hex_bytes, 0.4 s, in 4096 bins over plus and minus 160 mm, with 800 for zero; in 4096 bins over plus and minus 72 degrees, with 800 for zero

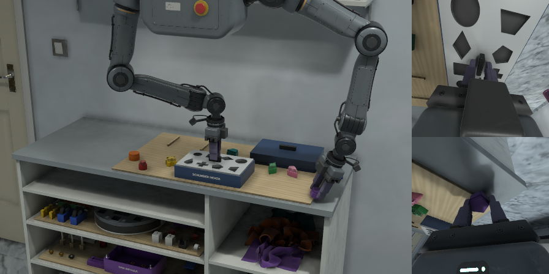R 402 890 1885, -35 93 13, 29 24 -92, 40. L 41 841 2094, 0 100 0, -38 0 -93, 24. Base. Camera 928, 0 34 94, 100 -1 0

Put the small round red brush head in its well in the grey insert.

56159858F7DF83080EAD662F86569380080080073B800800800
